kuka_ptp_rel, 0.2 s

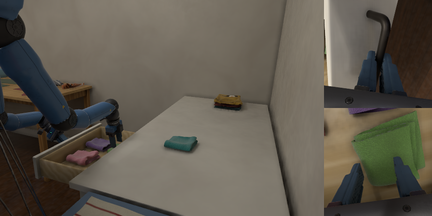R joints -26 24 67 0 -80 90, 566 24 748, 17 8 -98, 88 43 19, 50. L joints 40 -9 87 50 -94 -17, 377 243 714, 35 -70 -62, -28 55 -78, 12. Torso joints 651. Base. Camera -40 -989 1287, 65 70 -28, 74 -68 2

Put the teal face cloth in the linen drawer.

R: PTP_REL {A1 -0.57, A2 -2.09, A3 7.55, A4 -0.24, A5 -3.04, A6 0.58}
R: GRIP(47.0)
L: PTP_REL {A1 0.00, A2 -0.04, A3 0.06, A4 0.00, A5 -0.01, A6 0.00}
L: GRIP(0.0)
